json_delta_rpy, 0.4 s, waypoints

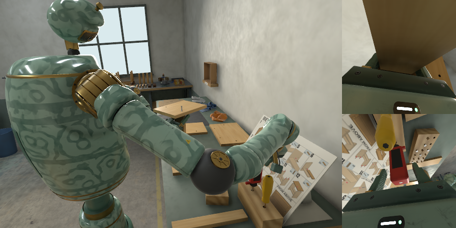R 499 -395 1019, 24 43 -87, -87 50 1, 69. L 561 115 1069, 88 8 47, -9 100 -1, 76. Base. Camera -90 -726 1443, 53 78 -32, 81 -58 -7

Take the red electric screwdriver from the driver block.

{"right": {"position": {"x": 8.9, "y": 15.2, "z": -29.5}, "rotation": {"roll": -0.2, "pitch": -0.2, "yaw": -0.1}}, "left": {"position": {"x": -0.6, "y": 0.4, "z": -0.5}, "rotation": {"roll": 0.5, "pitch": -0.3, "yaw": 0.0}, "grip": 0.59}, "base": {"forward": 0.0, "left": -0.1, "turn_left": 0.0}}
